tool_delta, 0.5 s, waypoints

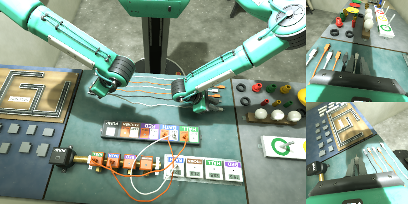R -231 587 349, -64 75 18, 36 8 93, 12. L 271 706 325, 81 58 -5, -6 0 -100, 19. Base. Camera 747, 0 90 44, 100 0 0

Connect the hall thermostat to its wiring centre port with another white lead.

R500500500500500500488 L493500533499499500500 B500500500
